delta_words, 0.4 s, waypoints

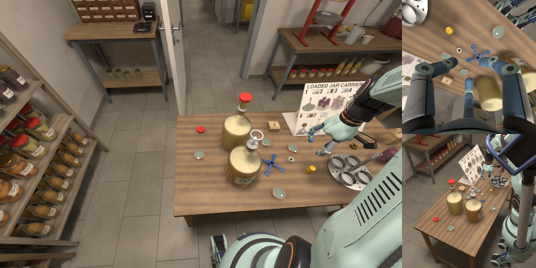R 458 519 325, -1 100 -1, -100 -1 -6, 48, tips 0 -33 146, 28 16 147, -28 16 147. Base. Camera 773, 0 81 59, 100 0 0

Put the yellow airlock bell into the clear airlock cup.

R right 87 down 111 away 4 tipright 1t500501500i500500500m500500500 B500500500
